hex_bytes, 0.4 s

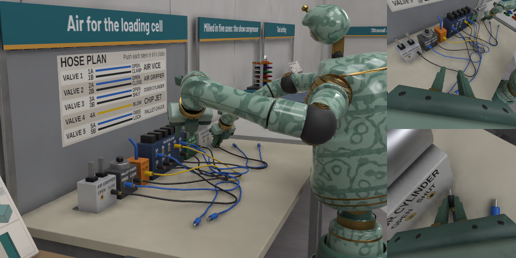R 104 514 2178, -30 82 48, 85 1 52, 15. L -25 267 1286, -16 65 75, 98 0 21, 28. Base. Camera 532, 0 20 98, 100 0 0

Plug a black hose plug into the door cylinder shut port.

7D186C67E90480C67FEEA800800800800800800BE2800800800
